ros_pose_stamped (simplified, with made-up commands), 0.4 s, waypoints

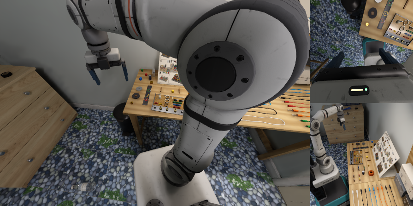R 402 223 270, 0 0 -100, -1 -100 0, 110. Base. Head -14 50. Camera 0 132 552, 62 -16 -77, -24 -97 0
pose: {position: {x: 0.4023, y: 0.2232, z: 0.2697}, orientation: {x: 1.000, y: -0.004, z: 0.000, w: 0.001}}
gripper: {position: 0.1100}
base: {forward: 0.0000, left: 0.0000, turn_left: 0.000}
head: {pan: -0.243, tilt: 0.874}

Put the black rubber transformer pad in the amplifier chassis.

pose: {position: {x: 0.3993, y: 0.2242, z: 0.2711}, orientation: {x: 1.000, y: 0.000, z: 0.000, w: 0.000}}
base: {forward: 0.0146, left: 0.0026, turn_left: -0.083}
